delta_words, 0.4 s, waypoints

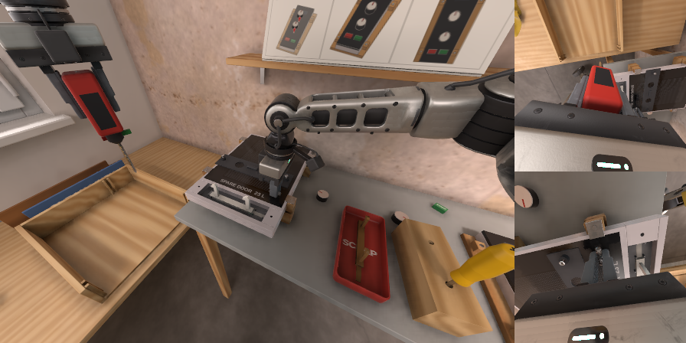R 49 334 319, 0 100 1, -45 0 -89, 9. L -302 116 326, 0 100 0, 76 0 65, 42. Base. Head 0 40. Camera 426, 0 64 76, 100 0 0

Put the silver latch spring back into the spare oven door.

R left 16 up 19 near 22 close 9 L up 1 close 10 B500500500
